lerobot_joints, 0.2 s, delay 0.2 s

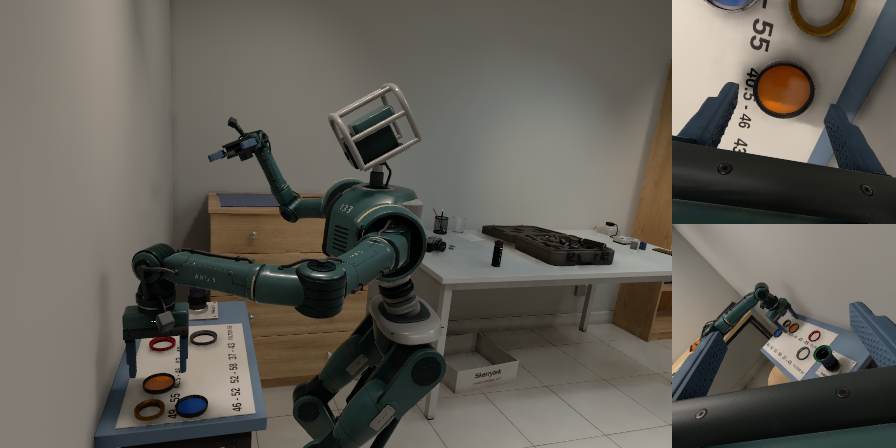R joints 59 57 -6 107 -62 70 7, 436 -227 401, 42 90 -14, 81 -44 -39, 110. L joints 86 54 -84 77 88 -92 -60, 530 370 40, 0 0 -100, 99 12 0, 77. Torso joints 326. Base. Camera 369 1180 524, -19 -95 -23, -98 18 7
{"right_j1.pos": 58.6, "right_j2.pos": 57.1, "right_j3.pos": -6.3, "right_j4.pos": 106.8, "right_j5.pos": -62.0, "right_j6.pos": 70.5, "right_j7.pos": 6.6, "right_grip.pos": 100, "left_j1.pos": 86.4, "left_j2.pos": 54.2, "left_j3.pos": -84.4, "left_j4.pos": 77.2, "left_j5.pos": 87.5, "left_j6.pos": -92.4, "left_j7.pos": -60.1, "left_grip.pos": 70, "t1.pos": 325.6, "forward.pos": 0.0, "left.pos": 0.0, "turn_left.pos": 0.0}

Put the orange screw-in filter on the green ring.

{"right_j1.pos": 58.6, "right_j2.pos": 57.1, "right_j3.pos": -6.3, "right_j4.pos": 106.8, "right_j5.pos": -62.0, "right_j6.pos": 70.4, "right_j7.pos": 6.6, "right_grip.pos": 100, "left_j1.pos": 83.7, "left_j2.pos": 54.2, "left_j3.pos": -84.7, "left_j4.pos": 77.2, "left_j5.pos": 86.5, "left_j6.pos": -89.6, "left_j7.pos": -60.1, "left_grip.pos": 70, "t1.pos": 325.6, "forward.pos": 0.0, "left.pos": 0.1, "turn_left.pos": 0.0}
